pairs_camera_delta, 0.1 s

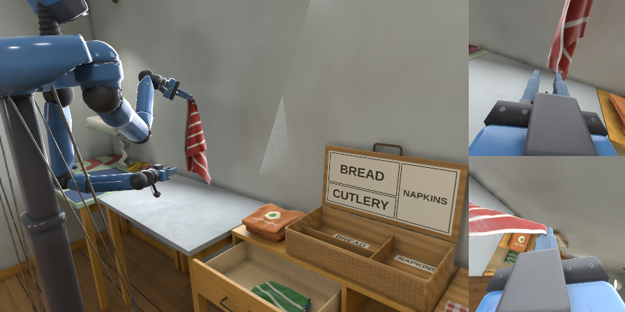R -217 -286 1639, 88 37 31, 42 -90 -14, 2. L -308 70 1646, 49 -18 86, 87 8 -48, 31. Base. Camera 1547, -7 -96 -27

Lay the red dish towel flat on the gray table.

R: position x=-5 y=-2 z=+8 rotation rx=+0.3 ry=+4.8 rz=+1.3 grip=-1 | L: position x=+8 y=+3 z=-4 rotation rx=+0.4 ry=-3.6 rz=-1.9 | base forward=+0 left=+0 turn_left=+0.0
